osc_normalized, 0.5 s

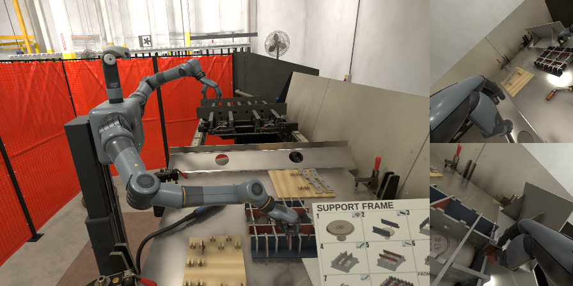R 661 -480 109, 14 -4 -99, 92 -36 15, 0, tips 22 41 121, 25 59 124, 6 44 74, -13 40 66. L 515 240 485, 0 -1 -100, -92 39 0, 45, tips 17 -16 123, 26 -78 125, 6 -77 125, -15 -78 121. Base. Camera 315 -1128 714, 14 93 -34, 98 -17 -5

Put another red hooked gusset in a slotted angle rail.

[-0.002, 0.003, -0.021, 0.000, 0.000, 0.000, 0.99, 0.000, 0.000, 0.000, 0.000, 0.000, 0.000, 0.000, 0.000, 0.000, 0.000, 0.000, 0.000, 0.000, 0.000, 0.000, 0.000, 0.000, 0.000, 0.07, 0.000, 0.000, 0.000, 0.000, 0.000, 0.000, 0.000, 0.000, 0.000, 0.000, 0.000, 0.000, 0.000, 0.000, 0.000]
